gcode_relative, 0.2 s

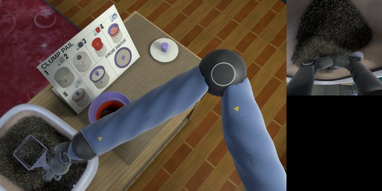R 809 134 103, 34 43 -83, -73 68 5, 0, tips 0 -2 164, 15 -25 120, -15 33 179. Base. Camera 444 -28 1173, 30 -26 -92, -65 -76 0

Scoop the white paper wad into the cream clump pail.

G91 G1 X17.7 Y4.7 Z14.5 A2.0 B-5.5 C-0.5 S0.0
M100 (index) 0.0 -2.6 -4.1
